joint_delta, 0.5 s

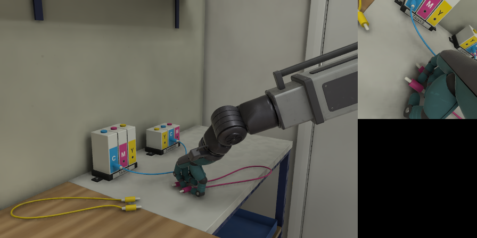R joints -50 68 44 -37 -48 69, 472 393 -4, 0 0 -100, 100 3 0, 8, tips 17 28 104, 18 66 104, 6 36 87, -8 31 78, -18 32 70. Torso joints 690. Base. Camera -106 859 378, 78 -58 -24, -60 -80 0

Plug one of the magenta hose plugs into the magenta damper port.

R502497502500502499493t500505500i500496500m500500500r500499499l500501501 B500500500
